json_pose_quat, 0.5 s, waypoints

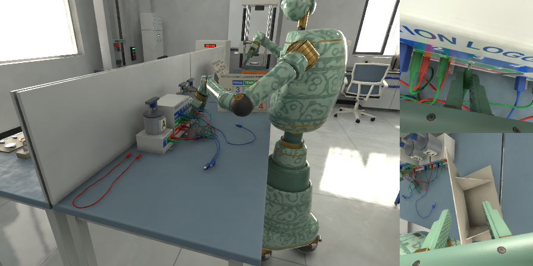R 352 -459 314, 35 55 -75, 26 -83 -49, 50. L 546 201 88, 46 0 -89, 0 -100 1, 11. Base. Camera 148 1288 499, 27 -87 -40, -95 -30 1
{"right": {"position": [0.352, -0.459, 0.314], "rotation": [0.280, -0.934, -0.074, -0.211], "gripper": 0.050}, "left": {"position": [0.546, 0.201, 0.088], "rotation": [0.003, 0.972, 0.001, 0.236], "gripper": 0.011}, "base": [0.000, 0.000, 0.000]}

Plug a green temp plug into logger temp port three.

{"right": {"position": [0.352, -0.458, 0.314]}, "left": {"position": [0.561, 0.201, 0.088], "rotation": [0.002, 0.972, 0.002, 0.237], "gripper": 0.000}}
